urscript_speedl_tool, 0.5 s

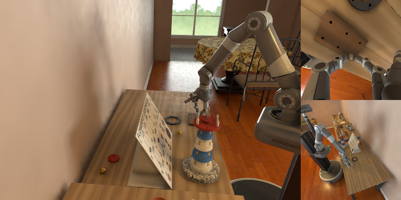R 337 713 1315, -3 100 7, -42 -8 90, 23, tips 0 -24 175, 30 125 157, 0 23 178, -30 122 159. Base. Camera 759, 0 43 90, 100 -1 0

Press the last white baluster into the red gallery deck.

speedl(in_tool([0.000, 0.000, 0.000, 0.00, 0.00, 0.00]), a=5)
rq_move(232)
set_thumb([0.000, 0.012, 0.000])
set_index([0.000, 0.000, 0.000])
set_middle([0.000, -0.011, 0.000])
set_ring([0.000, 0.000, 0.000])
set_base([0.000, 0.000, 0.000])
